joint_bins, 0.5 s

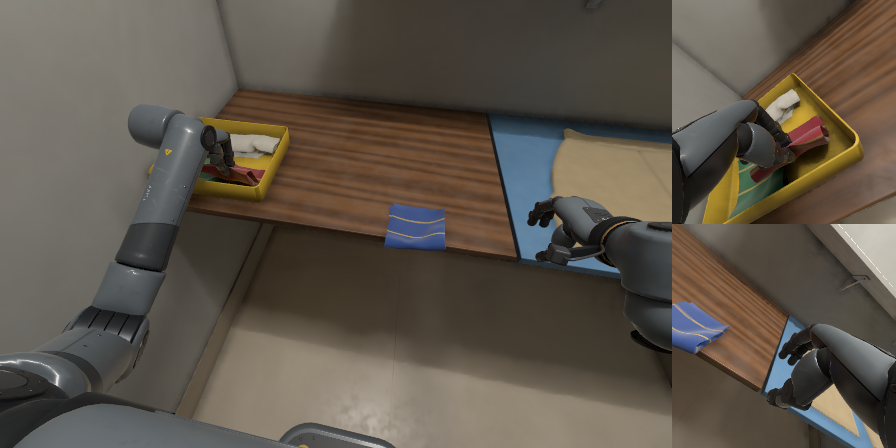R joints 93 106 -125 138 7 -39 100, 514 -279 118, 25 0 -97, 97 0 25, 50, tips 17 13 124, 27 80 125, 6 80 125, -13 40 67. L joints 19 29 5 97 27 -76 6, 637 391 65, 8 -1 -100, -100 -1 -8, 0, tips 16 -36 125, 24 -53 126, 6 -53 126, -14 -43 56. Torso joints 598. Base. Head 11 50. Camera 125 15 547, 62 13 -77, 20 -98 0

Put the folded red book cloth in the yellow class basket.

128 128 128 128 128 128 128 134 128 128 128 128 128 128 128 128 128 128 128 128 130 129 126 125 130 124 127 0 128 128 128 128 128 128 128 128 128 128 128 128 128 128 128 128 128 128
